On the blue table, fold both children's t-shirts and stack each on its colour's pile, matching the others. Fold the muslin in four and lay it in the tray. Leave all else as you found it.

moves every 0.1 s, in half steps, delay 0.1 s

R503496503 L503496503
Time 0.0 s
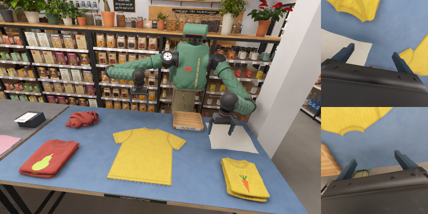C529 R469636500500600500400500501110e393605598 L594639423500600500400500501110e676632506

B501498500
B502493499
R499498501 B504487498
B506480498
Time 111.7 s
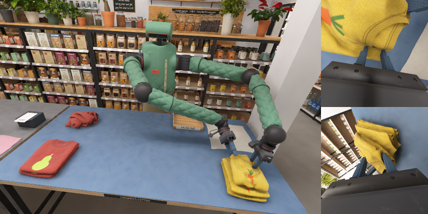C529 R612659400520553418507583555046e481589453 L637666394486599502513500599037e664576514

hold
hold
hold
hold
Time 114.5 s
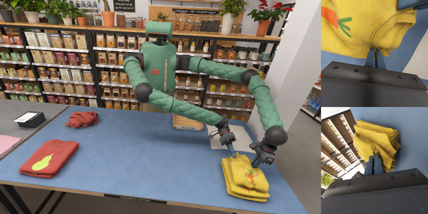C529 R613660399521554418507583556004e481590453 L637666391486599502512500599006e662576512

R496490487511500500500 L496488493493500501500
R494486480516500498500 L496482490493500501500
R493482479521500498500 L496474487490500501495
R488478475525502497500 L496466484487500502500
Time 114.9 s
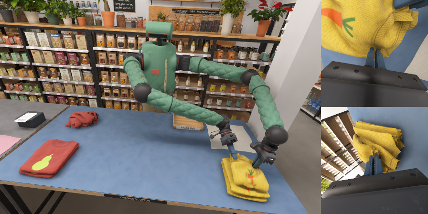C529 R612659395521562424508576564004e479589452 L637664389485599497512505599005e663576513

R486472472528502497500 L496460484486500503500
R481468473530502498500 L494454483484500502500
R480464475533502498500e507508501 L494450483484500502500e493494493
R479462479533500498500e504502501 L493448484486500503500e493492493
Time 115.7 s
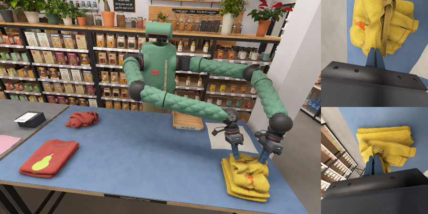C529 R605646385521587456511543590004e473585451 L635647382482596477513525596003e667570518

R470442496513500498500 L486436494490498501500
R465434496 L476428496e487486485
R458426495500500500500 L469424497496500501500e484480482
R449418495496498501500 L459416496494500500500e481476479
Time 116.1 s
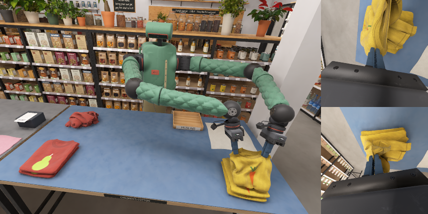C529 R598632383522591466512533594004e465577449 L632632380480593470511532594003e668564521

R446416498496498501500 L452416498494498500500e480478478
R445412499497498500500 L446414500e477476475
R442416499497498500500 L445418502497498500500e477476478
R441420498496498501500 L442420499494498500500e474476472
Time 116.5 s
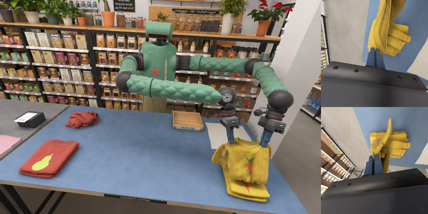C529 R587615382522590463510535593004e454568447 L622614379481592467510535593003e667556520

R441422500496500501500 L441422500e474476475
R442428505493500501500 L443428503494500500500e477480478
R438430506492500500500 L443430506490500501500e481482482
R436434510490500501500 L442434510490500501500e484484487
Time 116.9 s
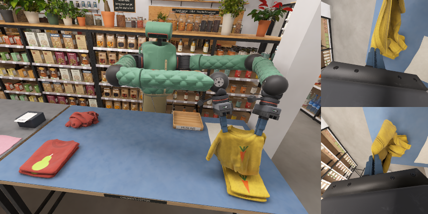C529 R575599382522589459509540591004e441560448 L610599379481591463509539592003e664549520

R436434513490500501500 L438434515490500501500e484482487
R435438517490500501500 L435436517490500501500
R432440520492500500500 L435438520490500501500
R429440523493500501500 L432440526490500501500
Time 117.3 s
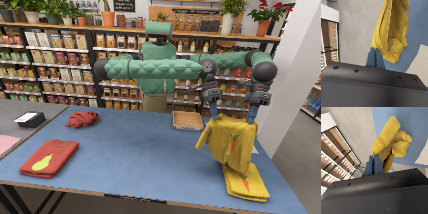C529 R561586385522585453509547588004e427553449 L597586382480588456509546588003e663543520

R429442526492500503500 L432442529489500500500e486478492
R428444530490500501500 L430442532489498500500e483472492
R431448533490500501500 L430448532492498500500
R437454530493500501500 L437454530493500501500
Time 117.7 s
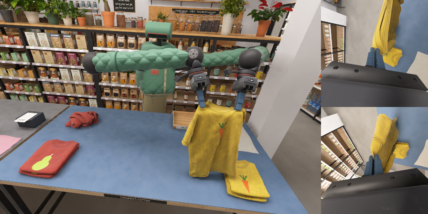C529 R546574390521582447508553585004e412548453 L582574387480584450508553585003e662537522

R444462526494500500500 L445462527493500501500
R455472520496500501500 L456470522494500500500
R465480519496500501500 L463478517496500499500e484492485
R476486513 L475484512497500500500e487492487
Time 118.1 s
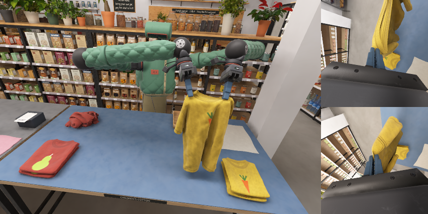C529 R536568395521580443508556582004e404546456 L572567392479582446507556583003e661534522

R483488509 L485490510
L492492506
R496496504
hold
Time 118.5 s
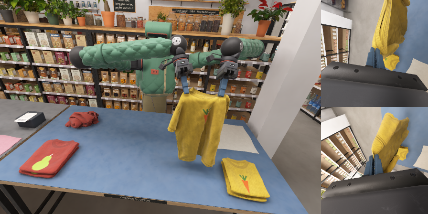C529 R533566397521579443508557582004e400545457 L568565394479581445507557582003e660532522

hold
hold
hold
hold
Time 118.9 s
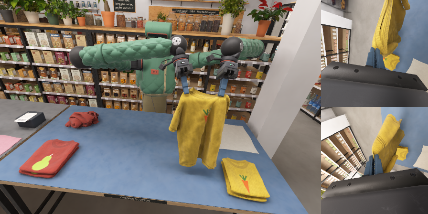C529 R533566397521579443508557582004e400545457 L568565394479581446507557582003e660532522

hold
hold
hold
hold
